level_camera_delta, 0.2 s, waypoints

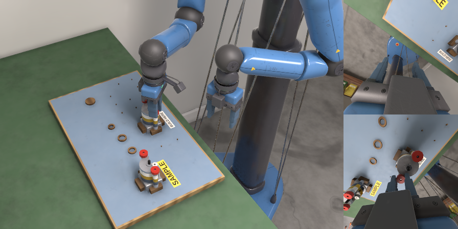R -53 881 928, 0 100 0, 32 0 95, 23. L 153 867 880, 0 100 0, -81 0 59, 67. Base. Camera 1004, 0 70 72, 100 0 0

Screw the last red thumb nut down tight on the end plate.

R500500500499554500494 L500500500 B500500500
